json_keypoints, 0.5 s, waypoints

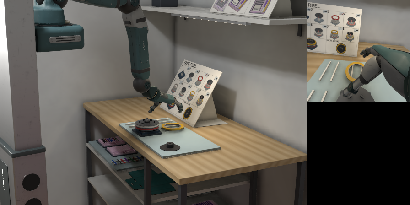R 634 132 105, 29 50 -82, 89 -45 4, 96, tips 15 -22 118, 21 114 119, 4 115 121. Camera -561 -1610 675, 53 81 -24, 84 -54 0
{"arm": {"points": [599.4, 72.0, 203.2, 581.9, 157.7, 102.6, 685.6, 105.8, 107.2], "thumb": [15.5, -22.1, 118.2], "index": [21.0, 113.6, 119.4], "middle": [4.2, 115.2, 120.8]}}

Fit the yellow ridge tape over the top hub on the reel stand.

{"arm": {"points": [635.8, 64.7, 159.2, 621.8, 149.5, 57.3, 725.0, 97.1, 65.6], "thumb": [15.4, -21.5, 118.5], "index": [21.0, 113.7, 119.4], "middle": [4.2, 114.9, 120.8]}}
